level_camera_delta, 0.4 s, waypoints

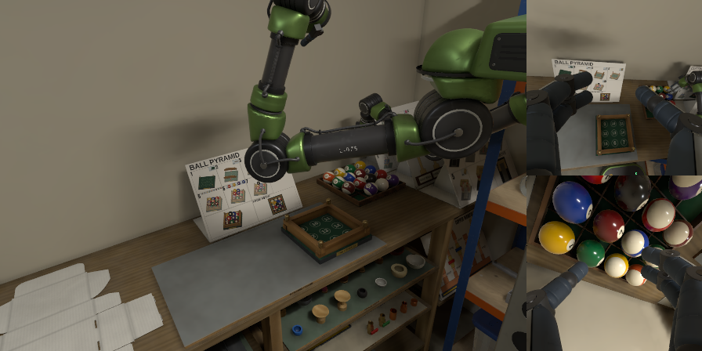R 401 594 1442, -20 97 -9, -32 -16 -93, 59, tips 0 -39 146, 12 38 146, -12 38 147. L 72 70 919, -27 53 81, 92 -11 38, 47, tips 0 33 145, 12 -32 147, -12 -32 146. Base. Camera 741, -3 43 90, 100 8 0

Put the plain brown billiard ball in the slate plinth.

R508571492494500502499t500500500i500500500m500500500 L501500502500500500501t500500500i500500500m500499500 B500500500
